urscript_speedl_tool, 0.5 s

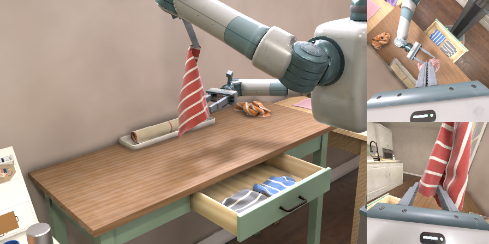R 59 550 1662, -58 7 -81, -81 1 58, 62. L 36 296 1673, 34 94 2, 7 0 -100, 2. Base. Camera 1622, -1 34 94, 100 4 0

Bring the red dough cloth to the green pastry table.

speedl(in_tool([0.000, -0.001, 0.005, 0.00, 0.00, 0.00]), a=5) # right
rq_move(183) # right
speedl(in_tool([0.000, 0.000, 0.000, 0.00, 0.00, 0.00]), a=5) # left
rq_move(254) # left
set_base([0.000, 0.000, 0.000])
